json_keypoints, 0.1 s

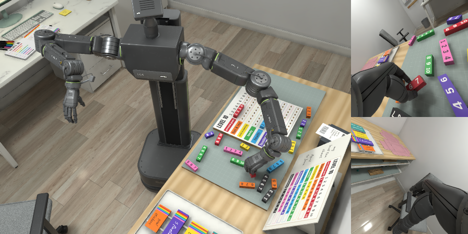R 421 -258 1083, 0 0 -100, 100 0 0, 81, tips 13 -10 103, 18 89 104, 3 90 105, -11 90 102, -24 88 86. L 453 509 870, 0 0 -100, -40 92 0, 7, tips 12 -25 105, 13 -53 105, 6 -36 59, -8 -30 53, -18 -33 48. Base. Camera 1250 436 2099, -64 -19 -75, -21 97 -8
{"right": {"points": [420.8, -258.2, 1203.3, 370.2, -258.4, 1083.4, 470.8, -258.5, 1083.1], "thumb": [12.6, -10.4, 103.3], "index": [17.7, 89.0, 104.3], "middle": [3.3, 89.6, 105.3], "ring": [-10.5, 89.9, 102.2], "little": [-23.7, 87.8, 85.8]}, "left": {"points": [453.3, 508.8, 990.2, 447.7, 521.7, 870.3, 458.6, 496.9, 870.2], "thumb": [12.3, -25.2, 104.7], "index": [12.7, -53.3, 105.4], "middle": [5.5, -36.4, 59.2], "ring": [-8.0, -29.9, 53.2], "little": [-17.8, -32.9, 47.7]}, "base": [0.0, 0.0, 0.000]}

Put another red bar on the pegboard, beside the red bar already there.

{"right": {"points": [420.5, -258.6, 1203.3, 370.1, -258.7, 1083.3, 470.7, -258.7, 1083.2], "thumb": [12.5, -10.3, 103.3]}, "left": {"points": [424.4, 505.0, 1013.4, 420.6, 514.8, 893.4, 427.7, 496.1, 893.3], "thumb": [13.6, -34.4, 102.5], "index": [14.2, -45.4, 103.1], "middle": [5.5, -36.4, 59.1], "ring": [-8.0, -29.8, 53.1], "little": [-17.6, -32.9, 47.8]}}
